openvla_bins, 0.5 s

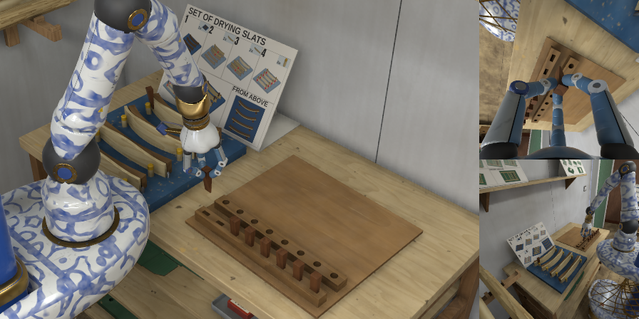R -80 27 1746, 10 73 68, 73 -51 45, 14, tips 0 -12 144, 15 5 145, -16 6 145. Base. Camera 1240, 2 -80 -60

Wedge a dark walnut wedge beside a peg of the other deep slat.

76 81 188 129 141 137 0 128 128 128 128 128 128 128 128 128 128 128 128
